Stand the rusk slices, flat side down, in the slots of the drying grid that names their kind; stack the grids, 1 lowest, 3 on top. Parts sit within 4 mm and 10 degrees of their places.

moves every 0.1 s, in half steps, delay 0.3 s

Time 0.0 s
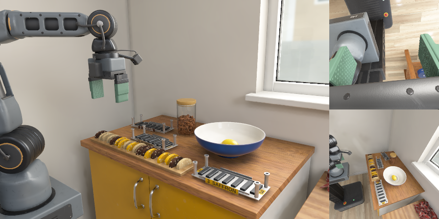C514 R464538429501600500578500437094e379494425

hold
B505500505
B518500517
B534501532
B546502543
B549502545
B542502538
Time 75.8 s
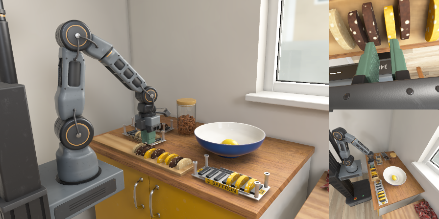C514 R481599504501600499575499434019e429493468

R475512523
R490510510
hold
hold
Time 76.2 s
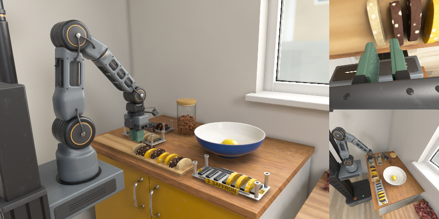C514 R470601513500600500575499434019e427493468

hold
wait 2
R504510506
R506522510
R508536512
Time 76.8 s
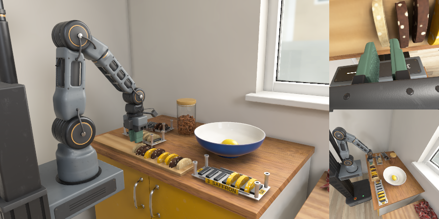C514 R470602514500600500575500434019e428493469

R508542508500500500493
R504532504
R502514502
R500504500
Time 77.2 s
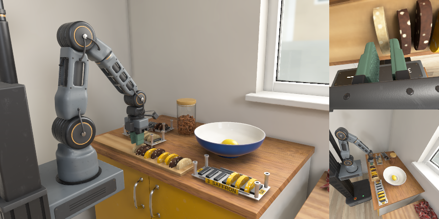C514 R471606515500600500575500434019e431494473

hold
R500502500500500500497
hold
R500502500500500500496
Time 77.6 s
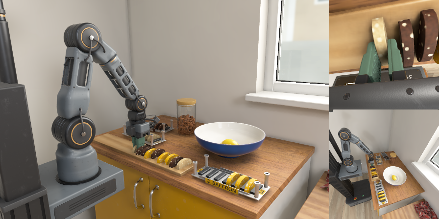C514 R471610516500600500575500434014e435495477

R500502500500500500508
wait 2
R500478500
R498456506
R495448532500502500500
R490456564500504500500
R487472589500504500500
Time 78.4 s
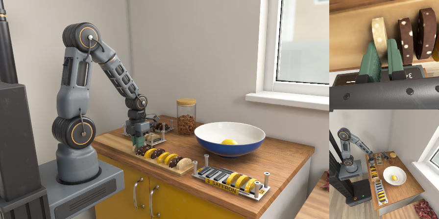C514 R471607516500600500575500434013e434495476

R485486597500504500500
R485496599500506500500
R485500599
R485500599502504500500
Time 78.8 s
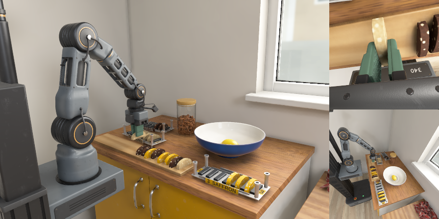C514 R469600530500600500574500433013e431494476

R485502599502506500500
R485506599
R485510595500504500500
R487518581500506500500
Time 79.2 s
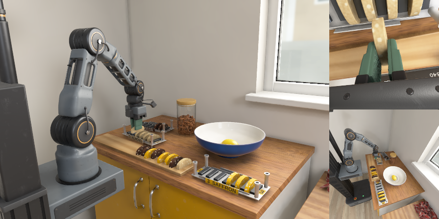C514 R466599550500600500571500430013e435498488

R490528560
R497538532502502500500
R500542512
R500530500
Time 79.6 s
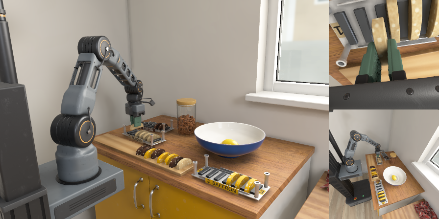C514 R463602568500600499568499427013e437504501

hold
hold
hold
R502506500
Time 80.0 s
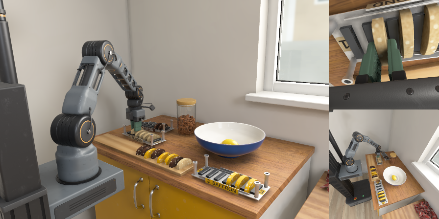C514 R463609571500600500568500427013e439508507

R502514500500502500500
R502514500
R502510500500500500510
R500504498500500500506
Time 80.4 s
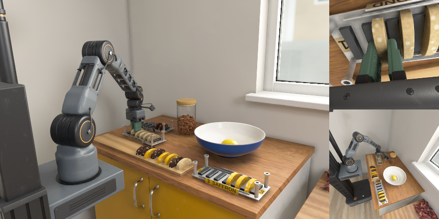C514 R463610571500600500568500427013e439508507

hold
R500500500
hold
hold
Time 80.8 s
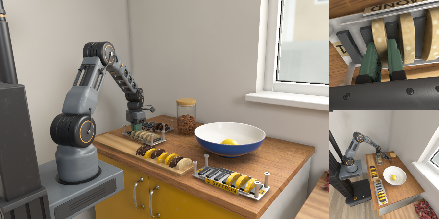C514 R463611571500600500567500426015e439509509

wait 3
R500476500
R502452494500502500540
R509440466502522500540
R516448433500542500540
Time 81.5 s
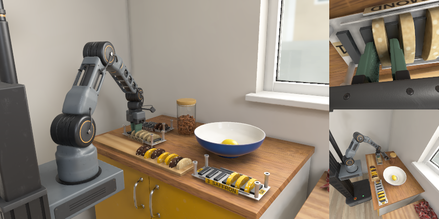C514 R463611571500600500567500426019e439509509

R521464411500552500540
R523482401500554500540
R522494397500556500540
R522498395498556500536
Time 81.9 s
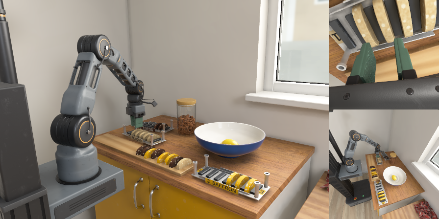C514 R465600562500600500552500415034e437503500

R522500397498554500500
R522502397498554500500
R524502397500554500500
R523504401500554500500
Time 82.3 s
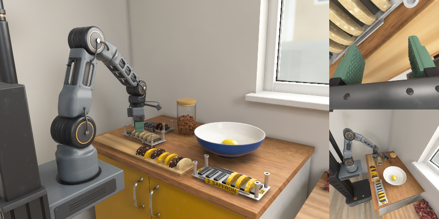C514 R470599541500600500515500401070e435497485

R521506411498554500500
R517510427498554500500
R512514450498554500500
R507514470500550500500
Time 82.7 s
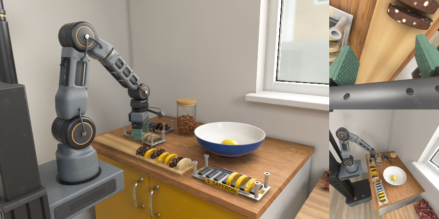C514 R475599520500600501476501403084e431494474

R504508486500532500500
hold
hold
hold
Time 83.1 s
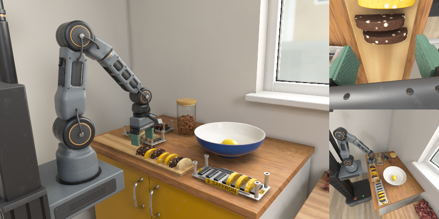C514 R477602510500600501443501418084e430493470

R500512500498500500500
R498526500
R498544502498502500500
R500554500498502500489
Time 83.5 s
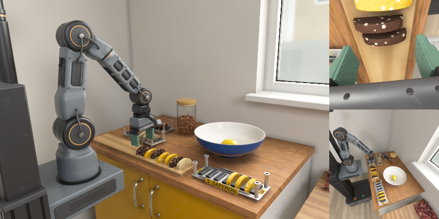C514 R477602510500600501441500419084e430493470

R502540500
R502518500
hold
hold
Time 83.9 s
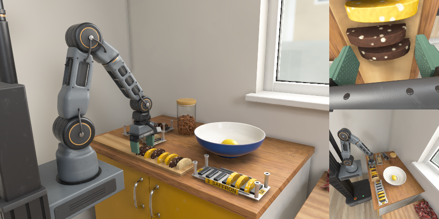C514 R477611510499600499440499420084e436495475

R500500500
hold
hold
hold
